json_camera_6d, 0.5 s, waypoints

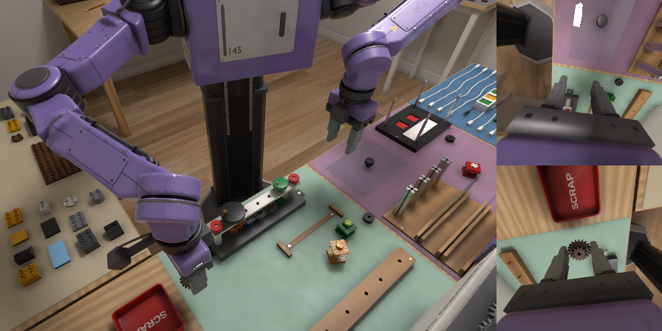R -102 193 540, 0 71 70, -61 -56 56, 42. L 221 -57 719, 0 71 71, 61 56 -56, 46. Base. Camera 1404, 0 -71 -71
{"right": {"position": [-0.102, 0.193, 0.540], "rotation": [-0.789, 0.434, -0.434, -0.614, -0.555, 0.561], "gripper": 0.042}, "left": {"position": [0.221, -0.057, 0.719], "rotation": [0.794, -0.429, 0.430, 0.607, 0.562, -0.562], "gripper": 0.046}, "base": [0.000, 0.000, 0.000]}

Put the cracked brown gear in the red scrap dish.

{"right": {"position": [-0.177, 0.235, 0.505], "rotation": [-0.790, 0.434, -0.434, -0.614, -0.556, 0.561], "gripper": 0.032}, "left": {"position": [0.221, -0.057, 0.719], "rotation": [0.795, -0.429, 0.428, 0.606, 0.563, -0.562], "gripper": 0.046}, "base": [0.000, 0.000, 0.000]}
